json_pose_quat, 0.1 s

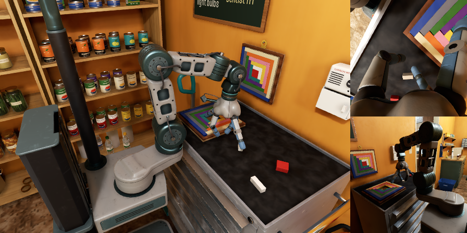R 449 -5 1022, -7 1 -100, 100 -2 -7, 27, tips 0 -23 157, 124 0 138, 0 23 157, -124 0 138. Base. Camera -34 -585 1567, 35 77 -54, 90 -43 -2
{"arm": {"position": [0.449, -0.005, 1.022], "rotation": [0.027, -0.712, -0.701, 0.023], "gripper": 0.027, "thumb": [0.000, -0.023, 0.157], "index": [0.124, 0.000, 0.138], "middle": [0.000, 0.023, 0.157], "ring": [-0.124, 0.000, 0.138]}, "base": [0.000, 0.000, 0.000]}

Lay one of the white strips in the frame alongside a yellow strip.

{"arm": {"position": [0.444, -0.070, 1.022], "rotation": [0.017, -0.719, -0.695, 0.020]}}
